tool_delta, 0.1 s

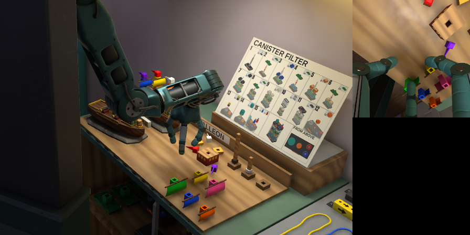R 72 789 1289, -1 100 0, 80 1 -60, 57, tips 0 -37 152, 32 18 152, -32 18 152. Base. Camera 1705, 3 48 88, 100 -6 0

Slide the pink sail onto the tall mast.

R487564505499499512501t500500500i500500500m500500500 B500500500
